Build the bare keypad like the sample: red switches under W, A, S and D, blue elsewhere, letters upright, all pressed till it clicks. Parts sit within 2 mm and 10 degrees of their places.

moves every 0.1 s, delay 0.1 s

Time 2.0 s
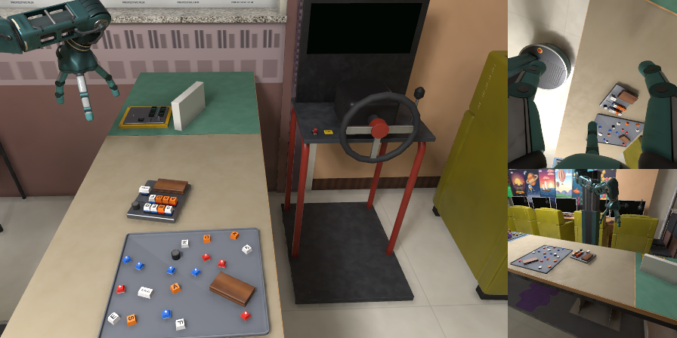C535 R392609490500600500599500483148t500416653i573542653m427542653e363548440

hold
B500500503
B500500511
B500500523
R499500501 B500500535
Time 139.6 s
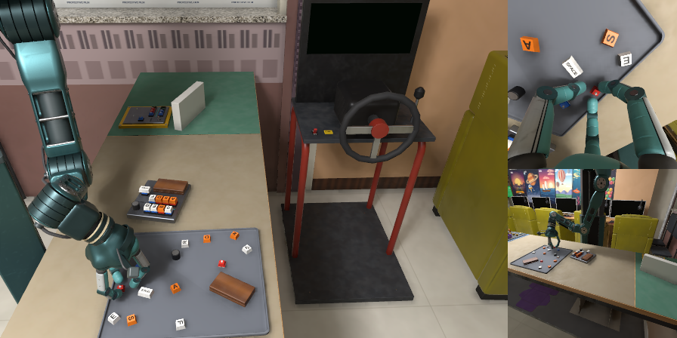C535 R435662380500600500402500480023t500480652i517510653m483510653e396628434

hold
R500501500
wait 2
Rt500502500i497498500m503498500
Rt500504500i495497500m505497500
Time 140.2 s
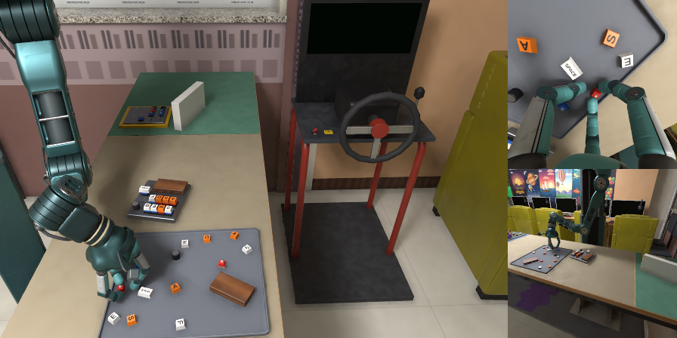C535 R435663380500600500402500480023t500480652i517510653m483510653e395628435

Rt500504500
Rt500504501i495497500m505497500
Rt500504500i499500499m500500499
Rt500505500i500500499m500500499
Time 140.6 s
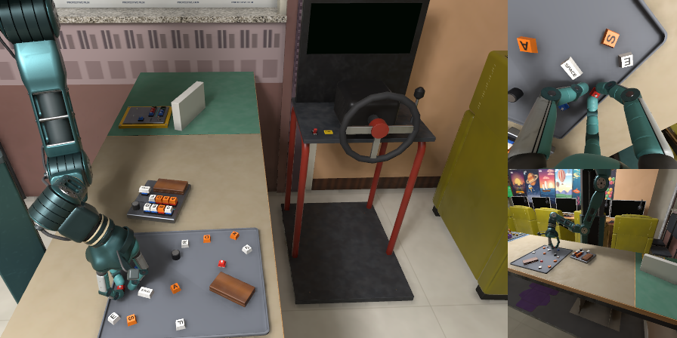C535 R435663380500600500402500480014t500485653i513508653m486508653e395628435

Rt500506500
Rt500505500
Rt500505500
Rt500502500i499499500
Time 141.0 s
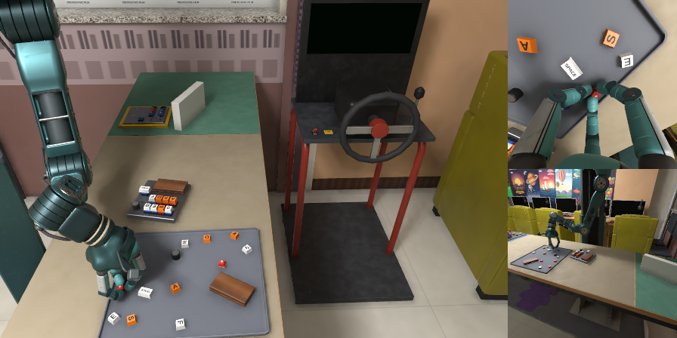C535 R435663380500600500402500480011t500491653i514508653m486508652e395628435

Rt500503498i495497498m505497498
Ri494496497m506497497
Rt500504498i493496497m507496497
hold
Rt500502499i495497498m505497498
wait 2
R500498500
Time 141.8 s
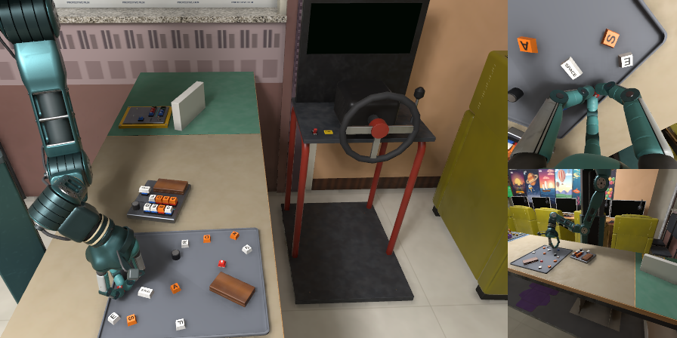C535 R435663380500600500402500480006t500494651i512507652m488507652e395628435

R500495500
R500491500
R501488502
R504482508500499500500
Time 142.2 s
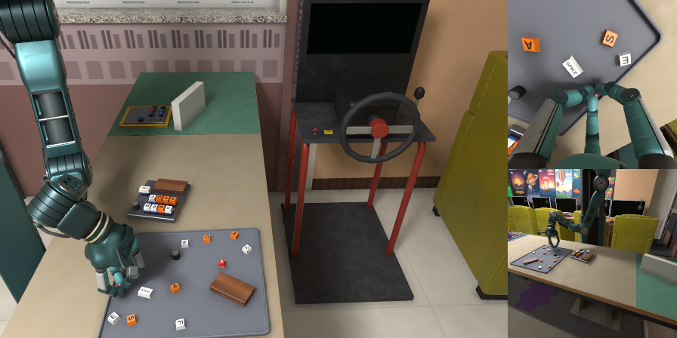C535 R435660380500600500402500480005t500495651i512507652m488507652e396628434

R508477516500496500500
R516476530499493499500
R522480544498490499500
R523488557498488499500
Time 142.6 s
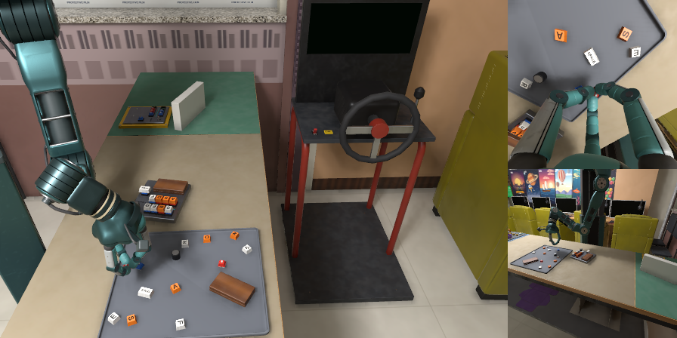C535 R440652389501600499404500474005t500495651i512507652m488507652e397628435

R520494563499487499500i495497497
R514498567500487499500
R509500567500487499500t500501500
R503500568501486500500
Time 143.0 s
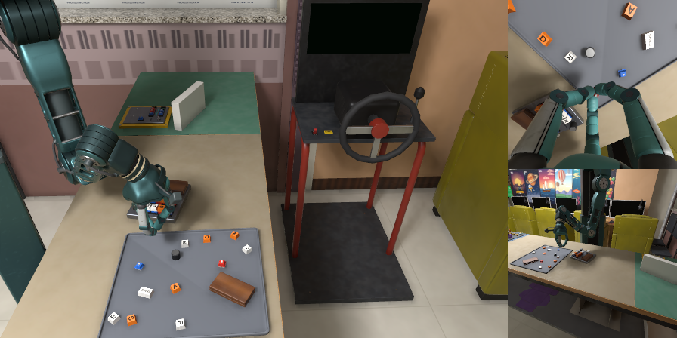C535 R447649414502600496410500457005t500495651i511507652m488507652e397631447

R499500568502485500500
R494501568502484500500
R490501568502483500500
R488501568502481501500
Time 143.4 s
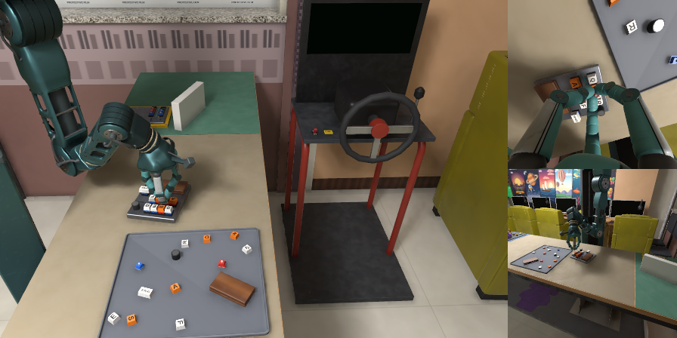C535 R447649442503600497421500438005t500495651i511507652m488507652e389633459

R488500567502480501500
R490500567502478501500
R491501568502476501500
R487501567502476501500
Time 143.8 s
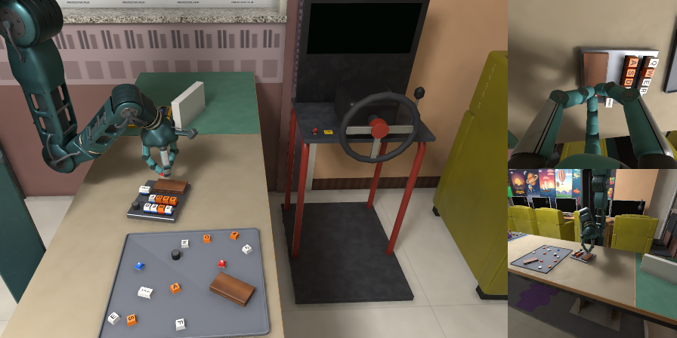C535 R443649469502600499442500418005t500495651i511507652m488507652e381633462

R481501566501477501500
R473500563501478501500
R467500560501479501500
R462500557502480501500
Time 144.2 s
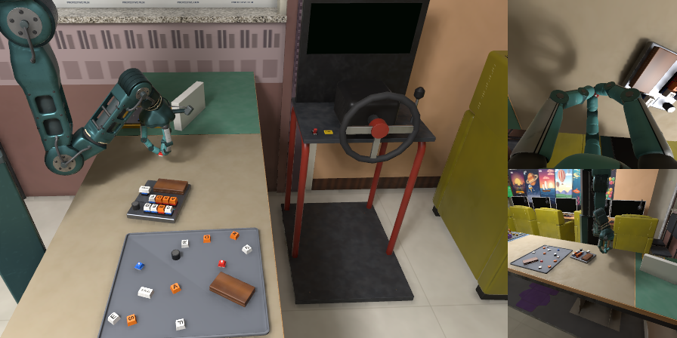C535 R434649496501600499471499404005t500495651i511507652m488507652e381633460

R461501556502482501500
R465501559501484501500
R471500563501487501500
R476500566501490501500
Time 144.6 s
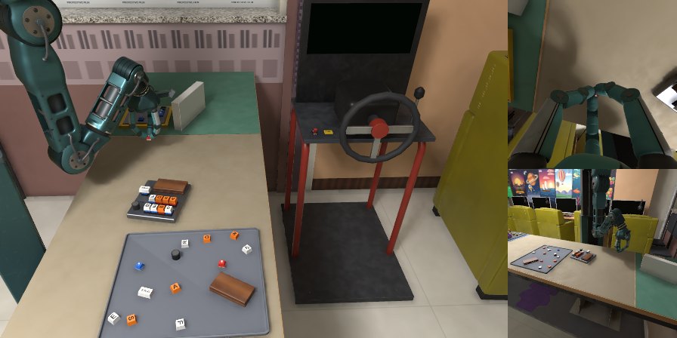C535 R420649519501600499495499400005t500495651i511507652m488507652e385633461

R478500566501492501500
R480500567501495500500
R482500567502497500500m505497497
R485500568
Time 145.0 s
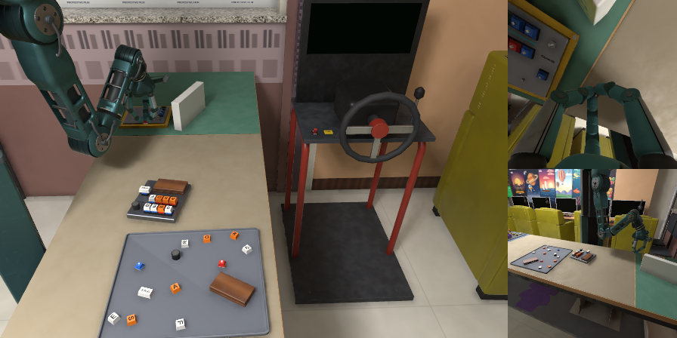C535 R411649546500600499505499400005t500495651i511507652m488507652e392631477

R489500569
R494501569501501500500
R497503565501503500500
R500505553501503500500
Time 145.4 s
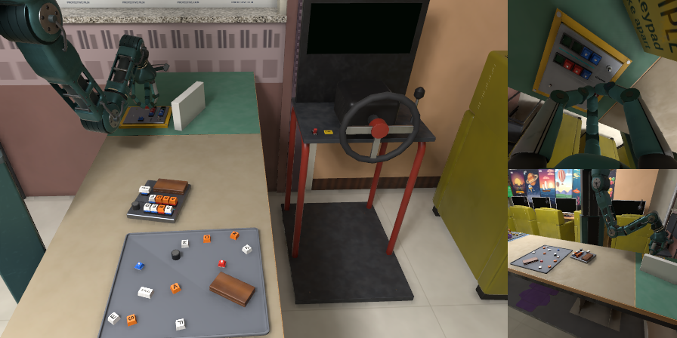C535 R407650573500600499505499400005t500495651i511507652m488507652e394625497

R502507540m505497498
R503509529501501500500
R504511521501502500500
R503511511
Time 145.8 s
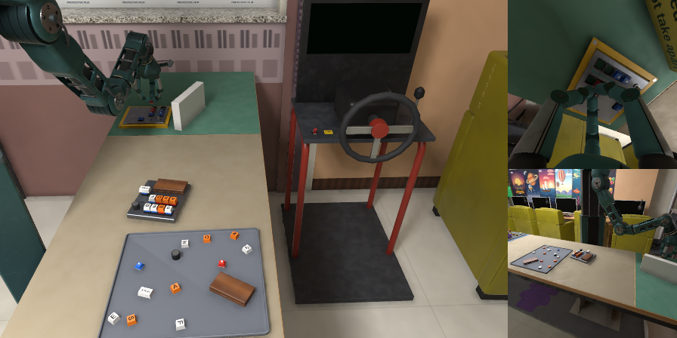C535 R408653588500600499503499400005t500495651i511507652m488507652e395617510

R502509504
R501507500
R500504500t500499500i497498499m503497498
R500502500
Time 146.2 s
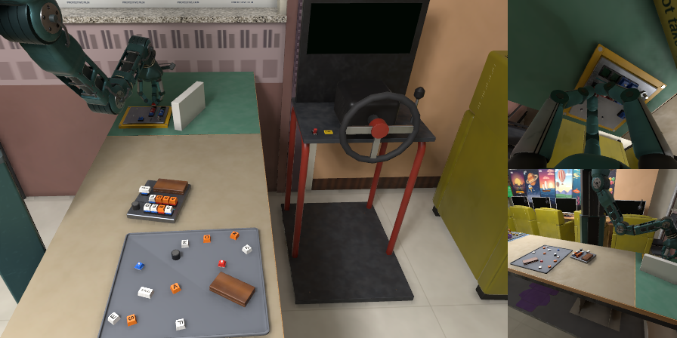C535 R408656590500600500501500400005t500495651i511507652m488507652e395616511

Rm503497498
Rt500501499
Ri496498498
hold
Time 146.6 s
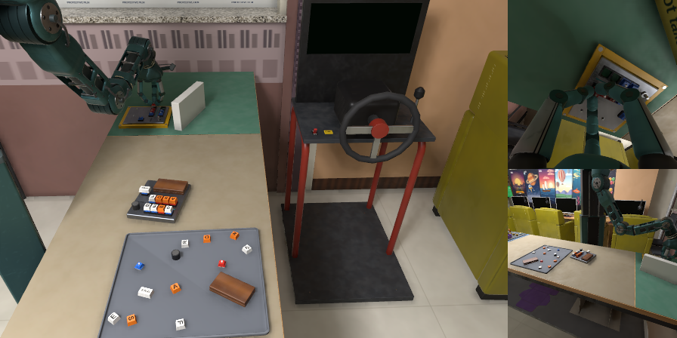C535 R408657590500600500501500400006t500494651i512507652m488507652e395617511

Rt500501500
hold
hold
R500503499500499500500
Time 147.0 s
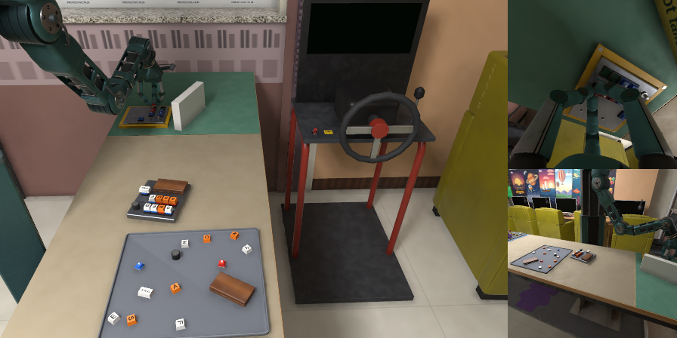C535 R408657590500600500501500400005t500495651i512507652m488507652e395617511

R499505499501498500500
R499506499
R499504499500499500500m504498498
R500504499t500501499i495497497
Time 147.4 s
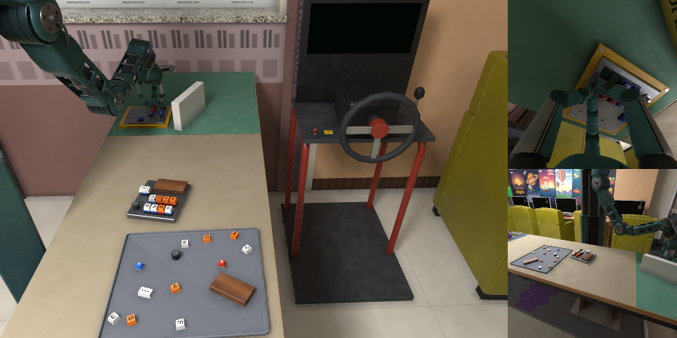C535 R408658590500600501503501400005t500495651i512507652m488507652e395617510

R500504500
Rt500501500i497498499
Rm503498499
Rt500501500i497498499
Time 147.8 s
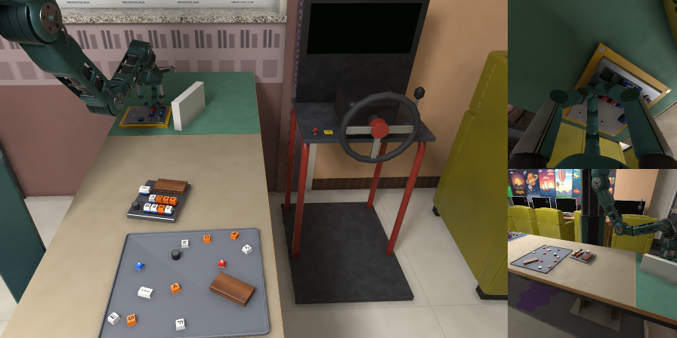C535 R408659590500600500504500400005t500495651i511507652m488507652e395617510

Ri496498498m505497498
Ri497498498m504498498
Ri499499500m501499500
Rt500499500i501500500m499500500
Rt500498500i501501500m498501500
Rt500497500i502501500m498501500
Rt500497500i503502500m497502500
Rt500493500i505503500m495503500
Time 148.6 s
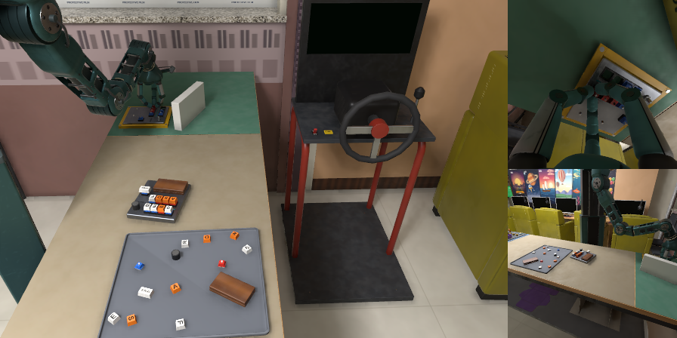C535 R408659590500600500504500400008t500493651i512507652m487508652e395617510

Rt500492501i506503501m494503501
Rt500493501i502501501m493504502
Rt500496501i499499501m497502501
R500499500m501499500
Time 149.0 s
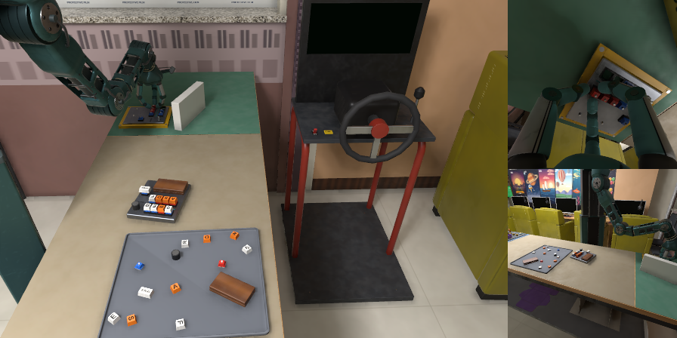C535 R408660590500600500504500400021t500485652i517510652m482511652e395617510

R500495500t500499500m504498500
R500491500m504498500
R500489500m503498500
R500491500
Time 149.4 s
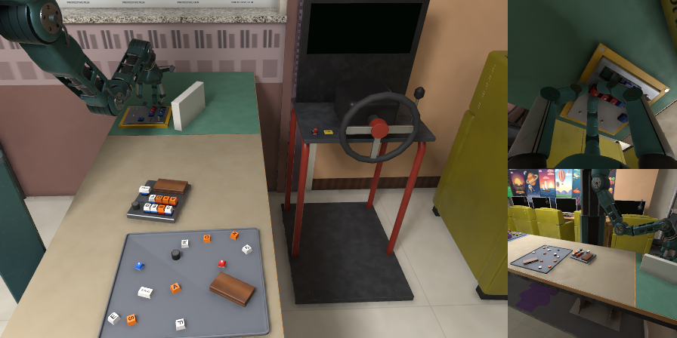C535 R408658590500600500504500400019t500483652i515509653m483510653e395617510

R500494500
hold
hold
hold
